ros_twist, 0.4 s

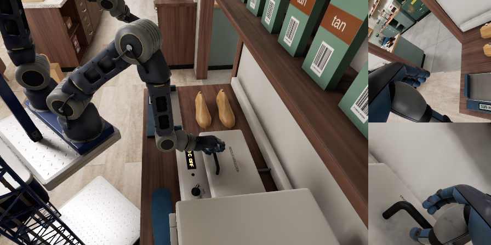R 462 -591 1065, 35 -35 -87, 61 -61 50, 35, tips 13 16 104, 20 63 105, 5 63 105, -8 34 56. L 602 -60 1311, 0 0 -100, -100 0 0, 81, tips 13 10 103, 18 -89 104, 3 -89 105, -11 -90 102. Camera -29 -821 1747, 56 43 -71, 62 -78 1

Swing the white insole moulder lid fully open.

right_twist: {linear: {x: 0.016, y: -0.015, z: -0.022}, angular: {x: 0.00, y: 0.00, z: 0.00}}
right_gripper: {position: 0.035}
right_thumb: {thumb_x: 0.000, thumb_y: 0.000, thumb_z: 0.000}
right_index: {index_x: 0.000, index_y: 0.000, index_z: 0.000}
right_middle: {middle_x: 0.000, middle_y: 0.000, middle_z: 0.000}
right_ring: {ring_x: 0.000, ring_y: 0.000, ring_z: 0.000}
left_twist: {linear: {x: 0.000, y: 0.000, z: 0.000}, angular: {x: 0.00, y: 0.00, z: 0.00}}
left_gripper: {position: 0.081}
left_thumb: {thumb_x: 0.000, thumb_y: 0.000, thumb_z: 0.000}
left_index: {index_x: 0.000, index_y: 0.000, index_z: 0.000}
left_middle: {middle_x: 0.000, middle_y: 0.000, middle_z: 0.000}
left_ring: {ring_x: 0.000, ring_y: 0.000, ring_z: 0.000}
